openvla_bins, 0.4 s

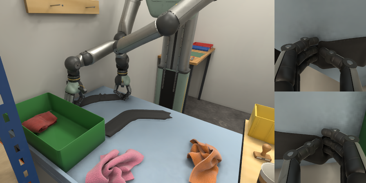R -337 77 917, -8 91 40, -55 29 -78, 3, tips 0 -8 140, 23 11 144, 0 13 144, -23 12 144. L -91 32 1038, -3 90 44, -100 -2 -2, 2, tips 0 7 139, 23 -12 144, 0 -13 144, -23 -12 144. Base. Camera 506, 5 -90 -44

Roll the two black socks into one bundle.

129 128 130 128 128 128 1 128 131 128 128 125 128 128 125 128 128 125 128 129 129 129 128 128 128 0 128 125 128 128 131 128 128 130 128 128 130 128 128 128 128
